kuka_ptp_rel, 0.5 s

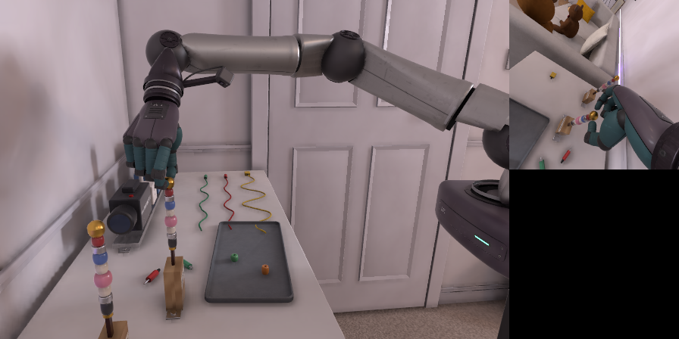R joints 34 68 75 56 -29 78 -74, 651 46 217, 1 -1 -100, 1 100 -1, 14, tips 17 27 106, 17 67 107, 6 44 74, -10 41 66, -21 40 59. Torso joints 627. Base. Camera 507 572 401, 1 -96 -28, -100 -1 0

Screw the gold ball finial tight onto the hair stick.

PTP_REL {A1 -0.73, A2 0.27, A3 -0.22, A4 -1.24, A5 0.23, A6 1.36, A7 -1.50}
GRIP(5.5)
SET_index({index_x -0.3, index_y -3.4, index_z 0.1})
